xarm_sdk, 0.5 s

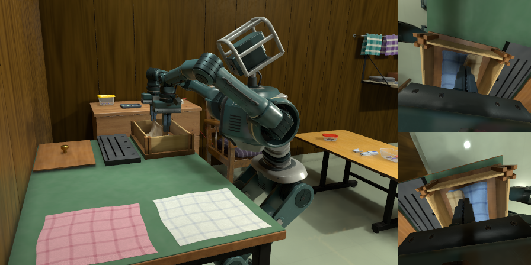R 368 -336 106, 4 0 -100, -100 -2 -4, 2. L 360 -119 106, 4 0 -100, 100 2 4, 2. Base. Camera 694 1186 458, -33 -91 -26, -94 34 2
right.set_servo_cartesian([367.8, -336.2, 106.1, -177.7, 0.0, -88.6])
right.set_gripper_position(15)
left.set_servo_cartesian([359.8, -118.8, 106.1, 177.6, -0.2, 91.3])
left.set_gripper_position(15)
base.move(0.0, 0.0, 0.0)

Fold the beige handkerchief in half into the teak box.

right.set_servo_cartesian([348.3, -337.0, 87.6, -176.0, 0.4, -88.6])
right.set_gripper_position(0)
left.set_servo_cartesian([339.8, -119.3, 87.5, 175.6, -0.3, 91.3])
left.set_gripper_position(0)
